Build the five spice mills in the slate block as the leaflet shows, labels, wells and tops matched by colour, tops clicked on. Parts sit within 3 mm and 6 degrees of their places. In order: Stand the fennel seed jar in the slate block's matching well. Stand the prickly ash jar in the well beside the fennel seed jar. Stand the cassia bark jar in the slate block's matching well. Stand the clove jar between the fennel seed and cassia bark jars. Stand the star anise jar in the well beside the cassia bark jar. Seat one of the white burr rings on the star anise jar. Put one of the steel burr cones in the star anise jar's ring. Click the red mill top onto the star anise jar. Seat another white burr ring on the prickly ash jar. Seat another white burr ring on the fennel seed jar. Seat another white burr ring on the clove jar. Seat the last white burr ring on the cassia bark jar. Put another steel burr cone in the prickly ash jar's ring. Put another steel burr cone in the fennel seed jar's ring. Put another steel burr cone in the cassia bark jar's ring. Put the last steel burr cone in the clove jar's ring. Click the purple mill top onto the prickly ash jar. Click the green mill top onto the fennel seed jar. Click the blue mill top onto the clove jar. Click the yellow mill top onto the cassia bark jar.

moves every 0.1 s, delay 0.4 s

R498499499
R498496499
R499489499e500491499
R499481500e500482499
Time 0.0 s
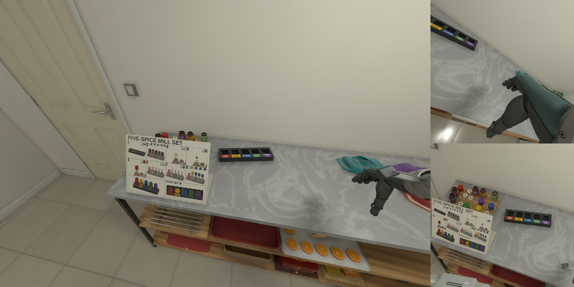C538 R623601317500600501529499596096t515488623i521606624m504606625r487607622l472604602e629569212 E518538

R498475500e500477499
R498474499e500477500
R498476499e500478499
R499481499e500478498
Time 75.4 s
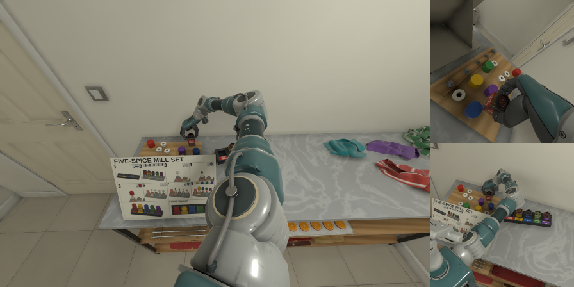C545 R467641406500600501401501484039t515519624i524573626m506573625r490542556l478542551e532562350 E430545

hold
R508496496500508498500
R515493495500516496500
R520491494500519495500
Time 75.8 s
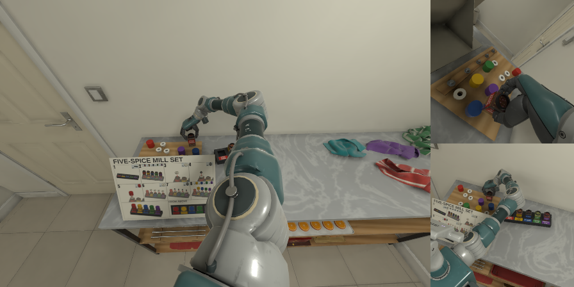C545 R467641406500600501401501484039t515519624i524573626m506573625r490542556l478542551e532562350 E430545

R520491494500519495500
R519492495500519495500
R518493495500519495500
R518494495499519495500
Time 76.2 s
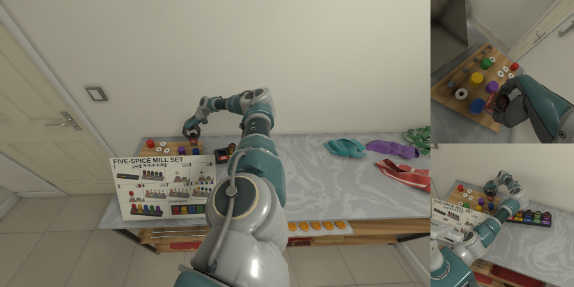C545 R472640405505600501400505502039t515519624i524573626m506573625r490542556l478542551e540557348 E430545

R518494495499519495500
R518494496500519495500i498488497r500501500
R517494496500519495500
R516494496500519495500
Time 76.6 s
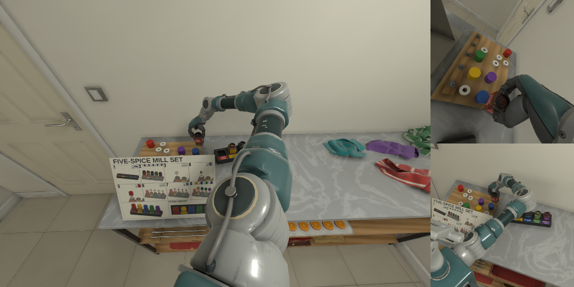C545 R480637404512599497405512530039t515519624i524573626m506573625r490542556l478542551e549552345 E430545

R516495496500519496500
R517495496500519497500
R518495495500519498500
R521495495500519501500
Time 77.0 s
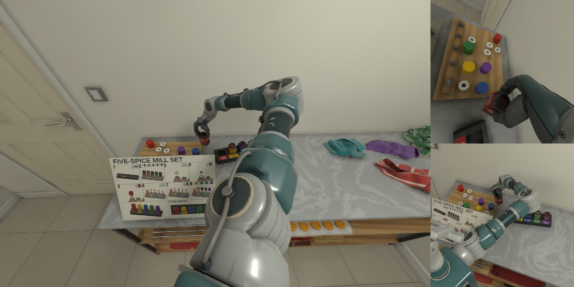C545 R487635403518598493418519555038t515519624i523573625m506573625r490543556l478542551e553548343 E430545

R523496494501519504500
R524497494501518506500
R523498494501518506500e514492489
R524498495501519506500e513492489
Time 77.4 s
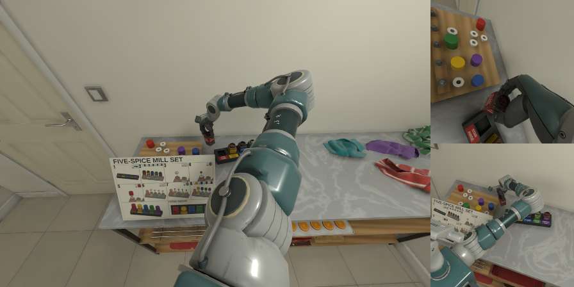C545 R497634401515598487440520577038t515519624i523573625m506573625r490543556l478542551e557542340 E430545

R524499495501518506500
R523503494501517506500
R519509494501514505500
R513519496501508502500
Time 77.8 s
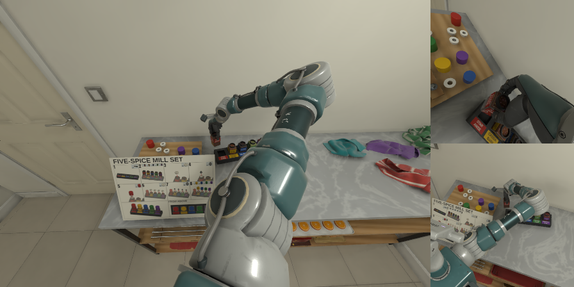C545 R505633400504599486458514590038t515519624i523573625m506573625r490543556l478542551e563537335 E430545

R506527498
R501528498500501500500
R500522498
R499512498
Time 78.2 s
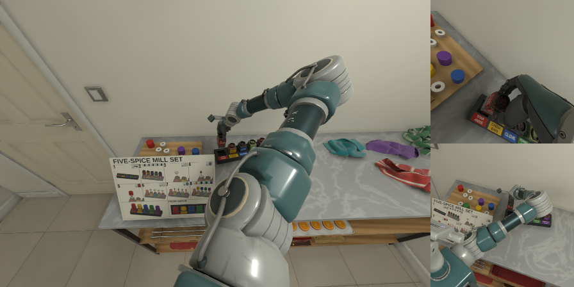C544 R513637399494599487475511596038t515519624i523573625m506573625r490543556l478542551e566535333 E430545

hold
hold
hold
hold
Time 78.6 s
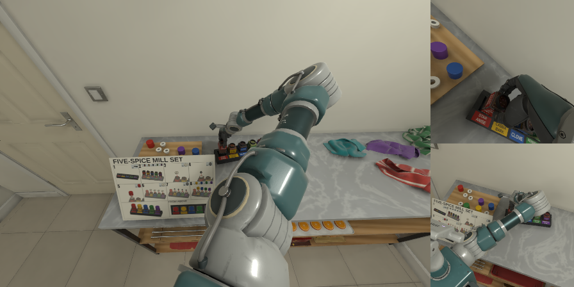C545 R514647398494599487476511596038t515519624i523573625m506573625r490543556l478542551e563539336 E430545

hold
R499500498
R498501498
hold
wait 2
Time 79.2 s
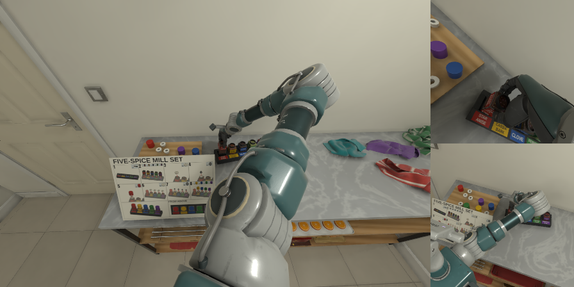C545 R513647399494599487476511596038t515519624i523573625m506573625r490543556l478542551e563539336 E430545

R499502498500499500500
R499505499
R499506499499499500500
R500505499
R501503500
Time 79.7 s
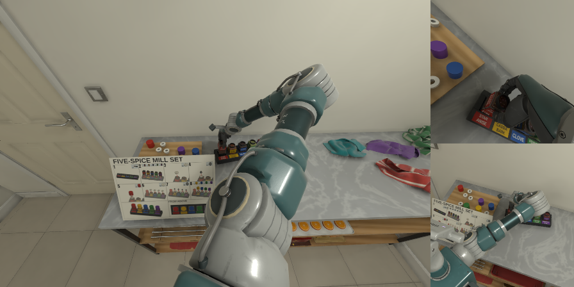C545 R513648399495599487475511596038t515519624i523573625m506573625r490543556l478542551e562540337 E430545

R501501500
R502500501
R502500502
R501502501501500499500
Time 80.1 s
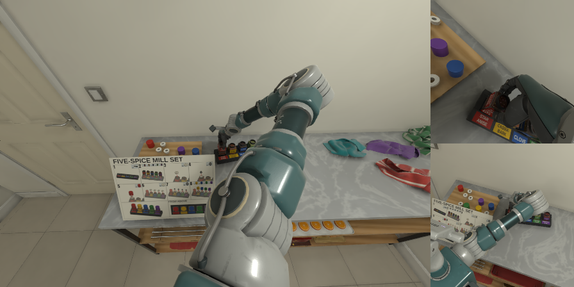C545 R513650399495599486475512596038t515519624i523573625m506573625r490543556l478542551e561541338 E430545

R500503499502500498500
R499505496504500497500
R498506495506500497500
R496507494507500496500
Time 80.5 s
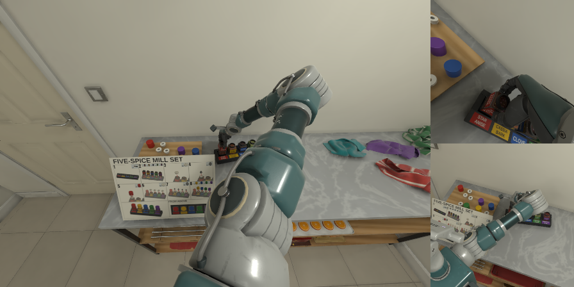C544 R514651401495599487475512596038t515519624i523572625m506573625r490543556l478542551e560541339 E430545

R496507493508500496500t500523495
R496507494507500497500
R497506496504501498500
R498504497502500499500
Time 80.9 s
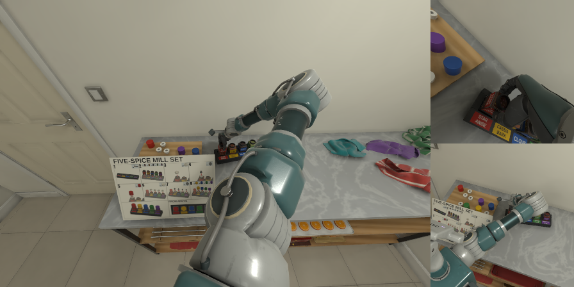C544 R513654399500600494475505597038t515519624i523572625m506573625r490543556l478542551e562544338 E430545

R499503498
hold
hold
Rt501517496i500492498m500492497
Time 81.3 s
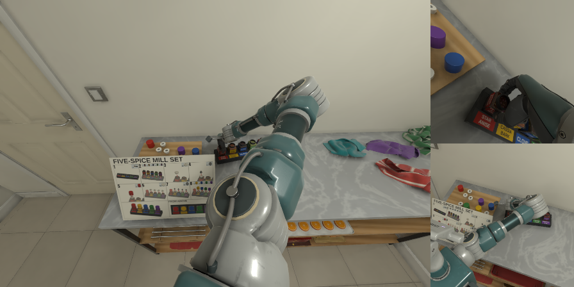C545 R512657398503600500475501597038t515519624i523572625m506573625r490543556l478542551e562548338 E430545

Rt500506499i500497499m500497499
R499498499t500499500i500501500m500501500
Rt500499500m500501500
Rt500499500i500502500m500502500
R500497498t500499500i500503500m500502500
R500487498t500495500i500506500m500506500r500499501l500499501
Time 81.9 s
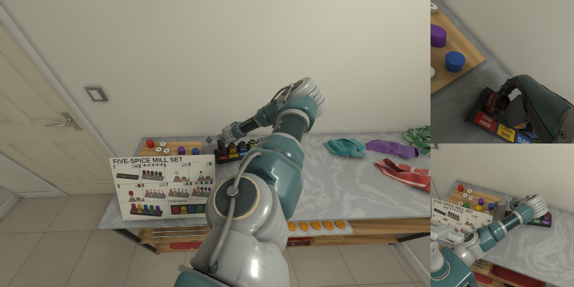C545 R512657398503600500475501597042t514517624i523573625m506574625r490543556l478542551e562548338 E430545

R498477499t500494500i500507500m500507500r500499502l500500503
R489472499501500500500t500496500r500498506l500499504
R476473499502500500500t501499500r500499504l501498506
R461484500502500500500r500498504
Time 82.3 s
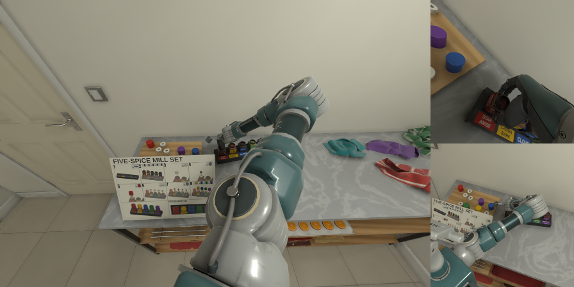C545 R512654398503600500475501597047t514515625i523577625m506577625r490543556l478542551e563547337 E430545

R450495501503500501500r500498503l500500502
R445502503r500499503l500500502
R445504504502499500500
R445505503
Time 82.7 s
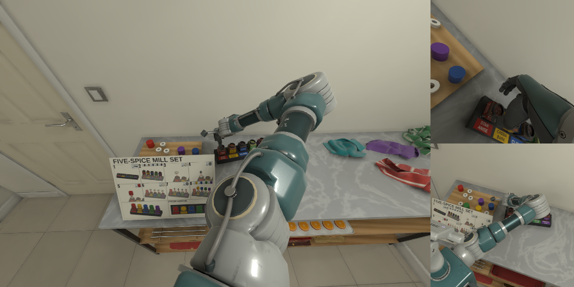C544 R503644398502600502475498597056t515511624i523582625m506582625r490540562l478540557e562545338 E430545

R446505503500500500500r500501501l501499501
R447506503499500500500r500501501
R447506503499500500500r500501501
R447506503
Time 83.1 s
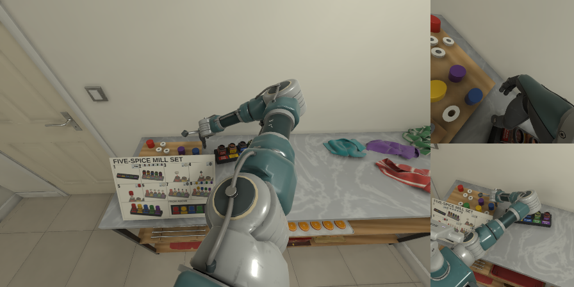C545 R477646399502600505474496597056t515511624i523582625m506582625r490539565l478540559e549553345 E430545

R447506503500500500500e451517508
R448507503499500500500
R448505504
R452507502
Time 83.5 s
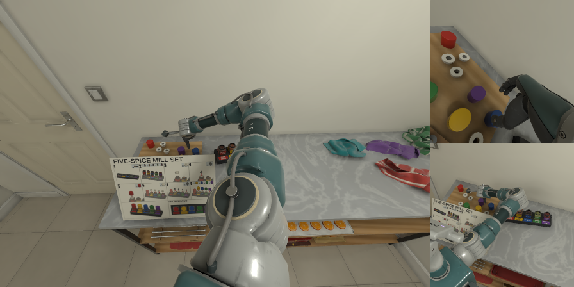C545 R456649401502600503475498597056t515511624i523582625m506582625r490540566l479539560e532562350 E430545

R457506502500500500500
R470508501
R482509500
R493506499
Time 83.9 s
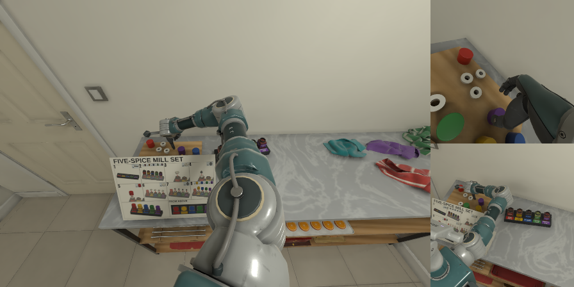C545 R432652402503600501475499597056t515511624i523582625m506582625r490540566l479539560e511568351 E430545

R498502499
hold
R501499498
R501500498t500503500i500497500m500497500
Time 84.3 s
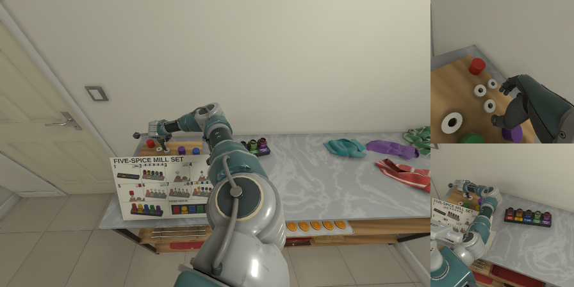C545 R425656403503600501475500597056t515511624i523582625m506582625r490540566l479539560e501572348 E430545

R502508498500500501500t500504500i500498500m500498500l500500499
R501517498499499502500t500511499i500495500m500495499r500500498l500500498
R501522498t500503500i500498500m500498500r500500501l500500499
R501522498t500498500i501500500m500501500r500500501
R501518498i500502500m500502500l500500501
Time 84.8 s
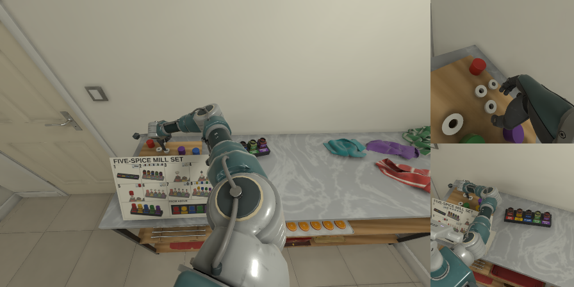C545 R425657403502600501475499597052t515513625i523580625m506580625r490540566l479539560e500573348 E430545

R501512498i500501500m500501500
R501508498
R501505498
R501502499
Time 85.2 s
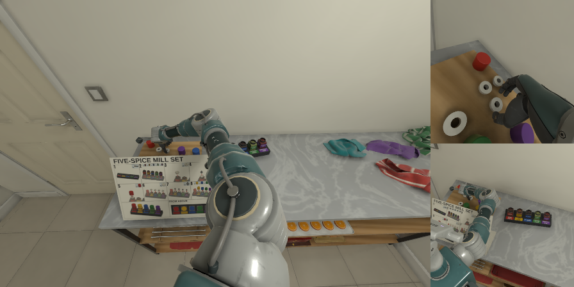C545 R425666403501600500474500596048t515516624i524578625m506579625r490540566l479539559e497578346 E430545

R501501498
hold
hold
R502498498t500505500i500495500m500495500
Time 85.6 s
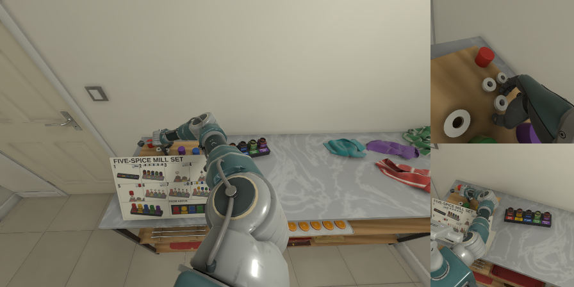C544 R425669403501600500474500597050t515515624i524579625m506580625r490540566l478539560e496580346 E430545

R503495498
Rt500505500m500495500
R501496499t500504500i500495500m500495500
Rt500504500m500495500
Rt500504500i500496500m500495500
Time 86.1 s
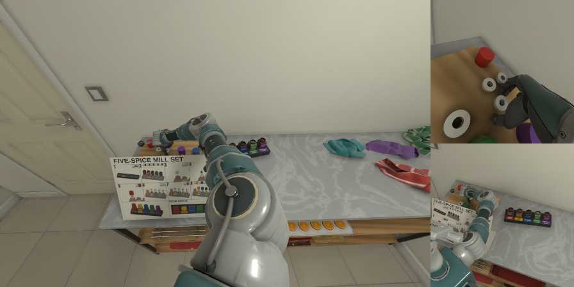C545 R425669403501600500474500596043t515518624i524575625m506576625r490540566l478539560e497579346 E430545

Rt500504500i500496500m500495500
Rt500499500i500495500m500495500
R502498498t500501500i500499500m500499500
Rt500507499m500499499r500500499l501500499
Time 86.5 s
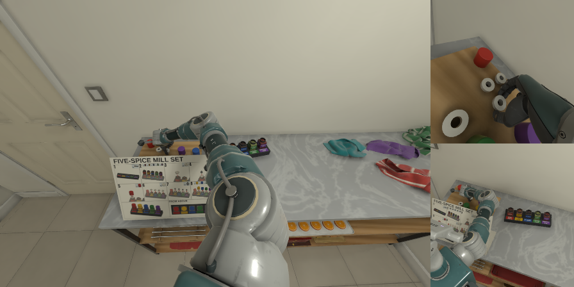C545 R425668403501600500474500597034t515522624i524571625m506570625r490540566l478539560e497579346 E430545

R502498498t501513497i499498499m500498498r500500497l501500497
Rt501513497i499496499m500495498
Ri499494499r500500497l501500497
Rm499493498r500500497
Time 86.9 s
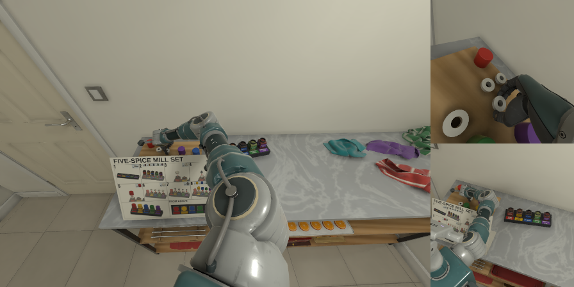C545 R425668403501600500474500597032t515522625i524569625m506568626r490540566l479539559e498579346 E430545

Ri500493498r500500497l501500498
R501498498r500500497l500500498
R501497498
Rt500511498i499495499r500501497l500501498
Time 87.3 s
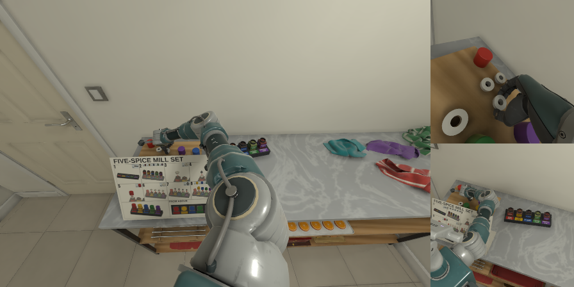C545 R426668403501600500474500597030t516525624i523569626m507569625r490540563l479539556e498579346 E430545

R500497499
R500496499
R501489498r499501498l500501499e499494502
R501480498
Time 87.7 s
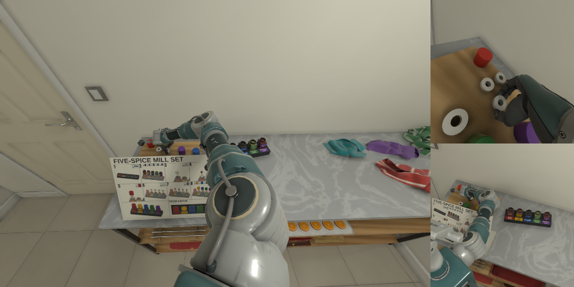C545 R426667403501600500474500597029t515524624i524568625m506568625r490540559l479539553e498578346 E430545

R504471498
R507465498r500502499l500501499
R519467497
R537476496498498499500
